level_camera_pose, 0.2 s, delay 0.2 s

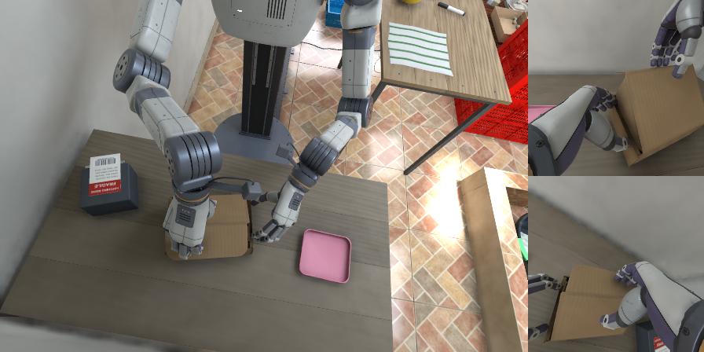R -73 602 164, 9 96 26, -30 27 -91, 78, tips 16 0 124, 21 91 126, 3 95 125, -13 94 121, -28 94 108. L 40 692 212, -66 75 -4, -2 4 100, 72, tips 13 -4 125, 21 -91 126, 4 -89 125, -13 -90 122, -27 -90 109. Base. Camera 1583, 8 90 43, 100 -9 0
R482651291509596526470527409078t500500500i500500500m500500500r500500500l500500500 L510673303434575496498504600072t500500500i500500500m500500500r500500500l500500500 B500500500

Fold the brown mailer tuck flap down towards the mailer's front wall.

R483653293512596524484526405077i500501500m501496501l500502500 L510677304435576499498499600057t506498500i494520499
